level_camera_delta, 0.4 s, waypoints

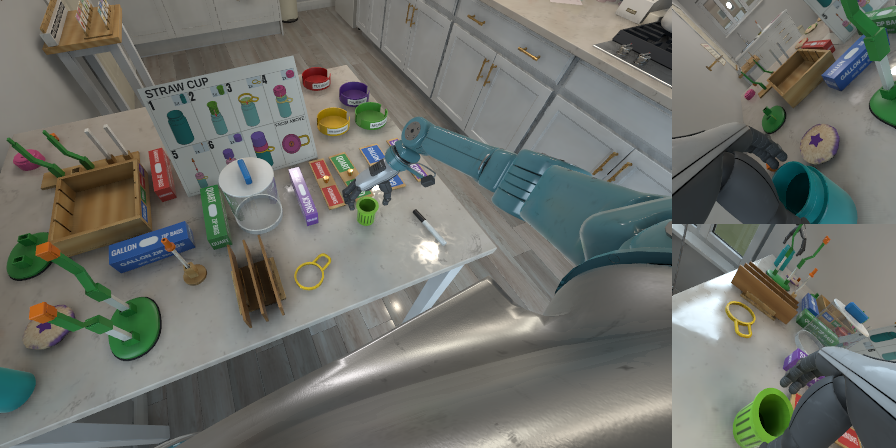R 85 615 496, 0 100 0, -99 0 -13, 76, tips 15 0 124, 21 90 125, 4 92 125. L -646 560 66, 1 100 0, 39 0 -92, 80, tips 16 1 125, 21 -94 126, 4 -94 126. Base. Camera 1568, 0 82 57, 100 0 0

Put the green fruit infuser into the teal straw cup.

R500506500500500500492t500504500i500499500m500497500 L500508499500500500489t500495500i500503501m500502500 B500500500
